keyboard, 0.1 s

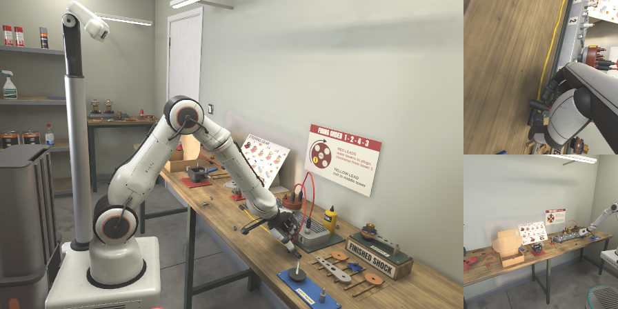R 296 661 1035, 66 73 -19, 6 20 98, 17, tips 24 40 155, 24 94 156, 9 62 105, -14 57 94, -31 56 84. Base. Camera 681, 2 27 96, 100 -8 0

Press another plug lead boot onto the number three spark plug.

> x1
